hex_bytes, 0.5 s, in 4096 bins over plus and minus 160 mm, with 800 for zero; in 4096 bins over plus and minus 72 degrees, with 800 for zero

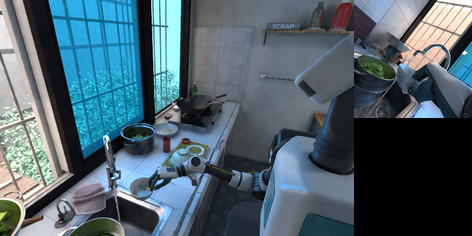R -104 674 689, -63 76 -16, -73 -66 -19, 0, tips 15 40 124, 24 53 125, 6 54 126, -10 43 56, -22 42 51. Base. Camera 819, 1 41 91, 100 -2 0

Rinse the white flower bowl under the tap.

7E97F3804800800800FFF8008008008008008008008008008008008008008008008027EC800
